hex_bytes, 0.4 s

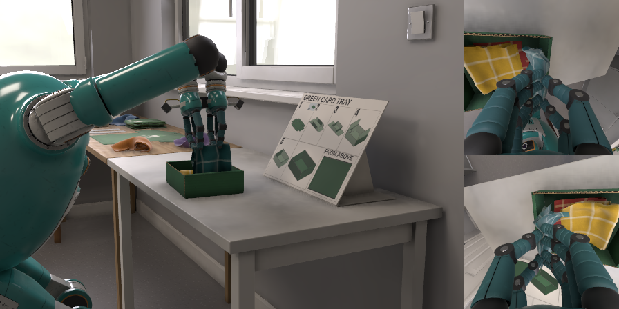R -94 225 1483, 19 94 -27, -34 32 89, 0, tips 0 -7 145, 12 7 146, -12 5 147. L -40 224 1505, 5 94 -33, 33 -33 -89, 0, tips 0 8 146, 12 -4 147, -12 -4 147. Base. Camera 365, 0 17 99, 100 1 0

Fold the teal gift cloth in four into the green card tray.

7F07967BE7FF7F77E4FFF8008008008008008008008008007F98667BA800800800FFF800800800800800800800800800800800800
